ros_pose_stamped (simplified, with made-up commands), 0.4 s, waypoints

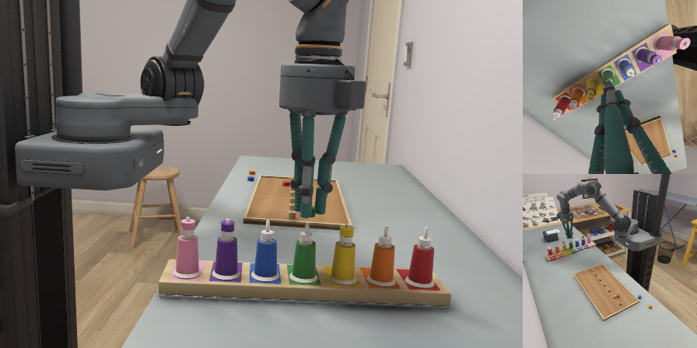R 469 -240 139, 0 -1 -100, -97 -26 0, 18. Base. Camera 431 -923 335, -5 97 -22, 100 6 5
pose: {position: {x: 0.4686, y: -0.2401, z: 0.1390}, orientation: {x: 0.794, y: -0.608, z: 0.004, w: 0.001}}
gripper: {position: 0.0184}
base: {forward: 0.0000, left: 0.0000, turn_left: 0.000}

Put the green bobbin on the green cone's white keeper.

pose: {position: {x: 0.4677, y: -0.2396, z: 0.1189}, orientation: {x: 0.794, y: -0.608, z: 0.004, w: 0.001}}
gripper: {position: 0.0129}
base: {forward: 0.0000, left: -0.0001, turn_left: 0.000}
